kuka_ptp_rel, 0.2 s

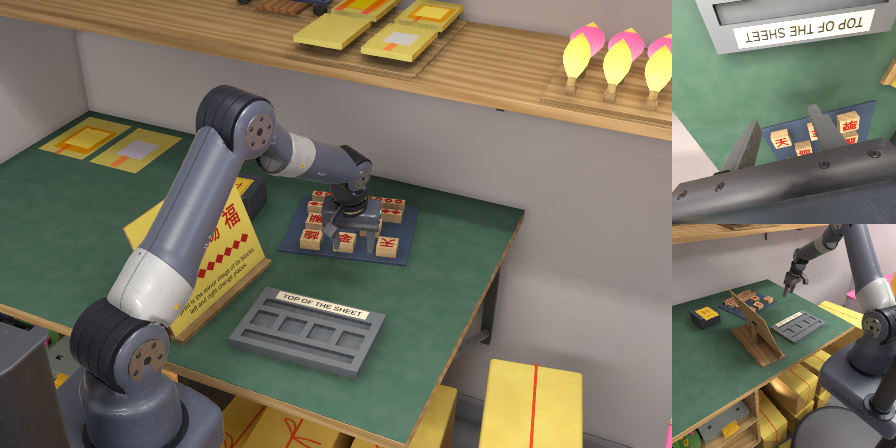R joints 15 50 71 11 45 144, 642 -119 147, 29 7 -96, -24 97 -1, 59. Torso joints 528. Base. Camera -640 -663 1109, 76 35 -55, 41 -91 0

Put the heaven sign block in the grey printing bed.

PTP_REL {A1 -0.51, A2 6.00, A3 -7.96, A4 2.29, A5 -1.04, A6 -0.87}
